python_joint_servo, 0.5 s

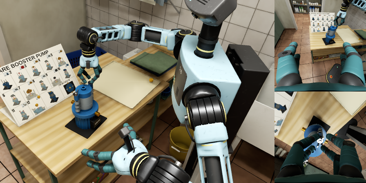R joints 80 37 -72 94 -98 102 49, 501 -154 1037, 0 -1 -100, -99 -10 0, 15, tips 18 -9 131, 19 23 131, -19 8 131, -19 -23 131. L joints -20 40 66 132 -65 92 -116, 339 335 1182, 59 -68 -43, -73 -68 8, 112, tips 19 66 131, 19 -66 131, -19 -66 131, -19 66 131. Torso joints 743. Base. Camera 287 711 1670, -1 -78 -62, -100 -4 8
right.servo_j([1.393, 0.648, -1.259, 1.637, -1.709, 1.784, 0.849])
right.gripper.move(0.015)
right.move_thumb(0.018, -0.009, 0.131)
right.move_index(0.019, 0.023, 0.131)
right.move_middle(-0.019, 0.008, 0.131)
right.move_ring(-0.019, -0.023, 0.131)
left.servo_j([-0.353, 0.696, 1.148, 2.312, -1.142, 1.600, -2.027])
left.gripper.move(0.112)
left.move_thumb(0.019, 0.066, 0.131)
left.move_index(0.019, -0.066, 0.131)
left.move_middle(-0.019, -0.066, 0.131)
left.move_ring(-0.019, 0.066, 0.131)
torso.move(0.743)
base.move(0.000, 0.000, 0.000)

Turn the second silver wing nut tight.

right.servo_j([1.444, 0.647, -1.283, 1.629, -1.666, 1.792, -0.447])
right.gripper.move(0.014)
right.move_thumb(0.019, -0.009, 0.131)
right.move_index(0.019, 0.023, 0.130)
right.move_ring(-0.019, -0.022, 0.130)
